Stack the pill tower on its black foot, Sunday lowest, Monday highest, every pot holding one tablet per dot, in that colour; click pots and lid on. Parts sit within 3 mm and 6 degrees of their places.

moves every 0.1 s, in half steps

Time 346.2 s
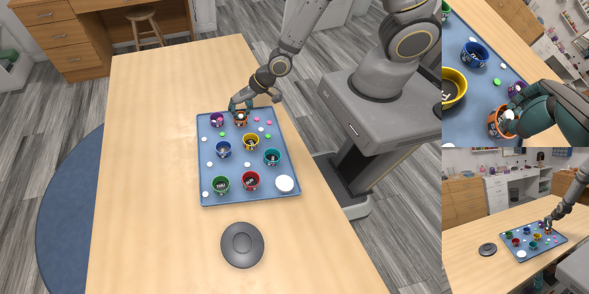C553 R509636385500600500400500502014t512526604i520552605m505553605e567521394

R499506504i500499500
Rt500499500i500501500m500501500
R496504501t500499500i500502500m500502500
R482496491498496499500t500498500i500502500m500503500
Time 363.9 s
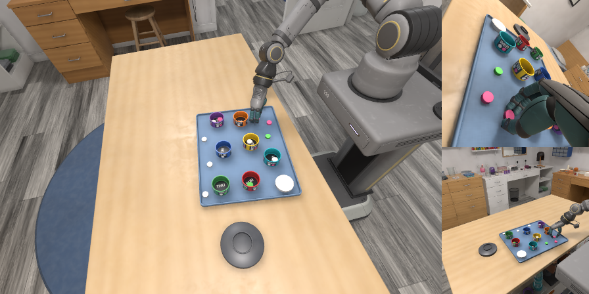C553 R524645389501600501450501413013t513526604i520551605m505552605e586555448

R496504501
R495488497
R490470489500502500500
R484456473500508500500
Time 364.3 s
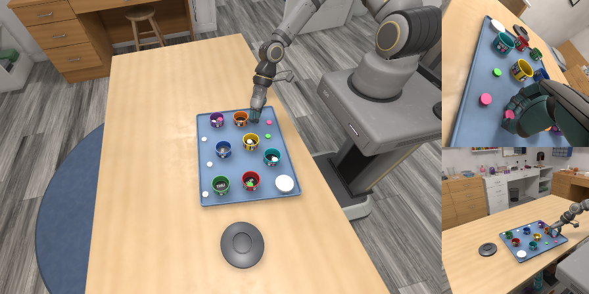C553 R523643388501600501450501414013t513526604i520551605m505552605e586554447

R480454458500516500500
R475462444500526500500
R473474437498536499500
R470484432498542501500
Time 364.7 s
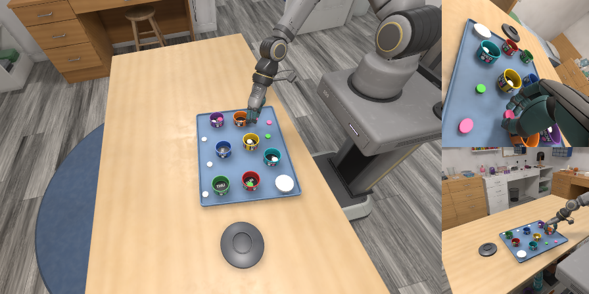C553 R520637381501600501440502420013t513526604i520551605m505552605e580542439

R469488430498544501500
R470492434499542502500
R470492441499540504500
R470498449499530504500
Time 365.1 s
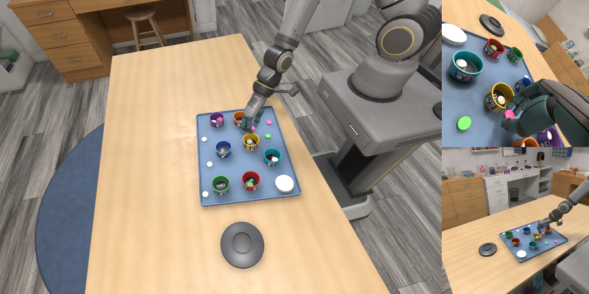C553 R517636371502600500425502434013t513526604i520551605m505552605e570527417

R472504456
R481506470
R488506484
hold
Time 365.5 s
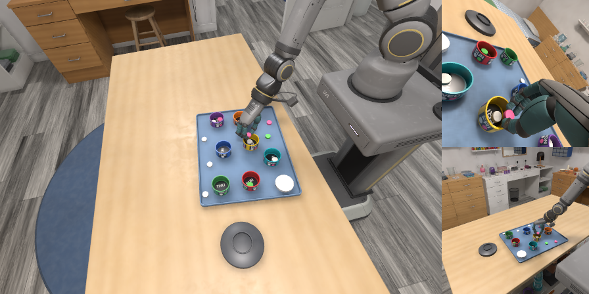C553 R514636364500600500418500442013t513526604i520551605m505552605e566524405

hold
R498504501
hold
Rt500502500m500499500
R499504502t500501500
